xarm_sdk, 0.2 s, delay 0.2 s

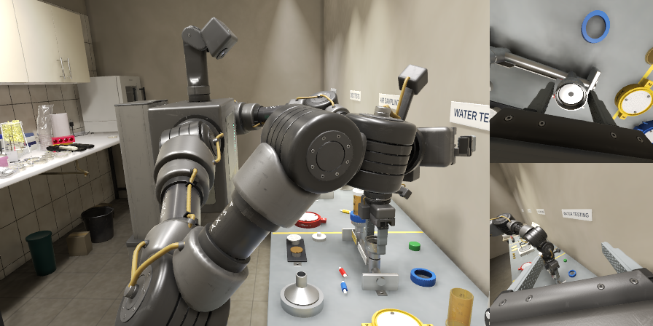R 473 -423 438, 61 78 -12, 79 -61 7, 110. L 516 -109 106, -1 0 -100, 8 -100 0, 63. Base. Camera 234 -935 541, -7 97 -23, 100 6 -6
right.set_servo_cartesian([473.4, -422.5, 438.3, 149.3, -81.7, 83.0])
right.set_gripper_position(850)
left.set_servo_cartesian([515.6, -109.1, 105.8, 180.0, 0.3, 4.7])
left.set_gripper_position(488)
base.move(0.0, 0.0, 0.0)

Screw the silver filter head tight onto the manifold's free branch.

right.set_servo_cartesian([473.3, -422.6, 438.7, 149.2, -81.7, 83.1])
left.set_servo_cartesian([515.7, -109.1, 105.5, 180.0, 0.3, 57.2])
base.move(0.2, 0.0, 0.0)
